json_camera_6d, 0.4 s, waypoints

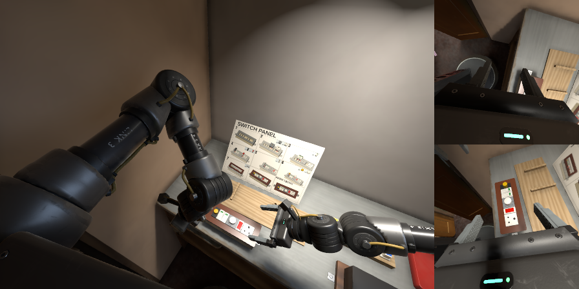R 148 276 611, -67 19 72, 49 -61 62, 110. L -120 263 603, -31 54 78, 50 -61 62, 64. Base. Camera 795, 0 -71 -70
{"right": {"position": [0.148, 0.276, 0.611], "rotation": [-0.553, -0.770, -0.317, 0.492, -0.609, 0.622], "gripper": 0.110}, "left": {"position": [-0.120, 0.263, 0.603], "rotation": [-0.810, -0.581, 0.085, 0.501, -0.608, 0.615], "gripper": 0.064}, "base": [0.000, 0.000, 0.000]}

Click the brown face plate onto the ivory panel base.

{"done": true}
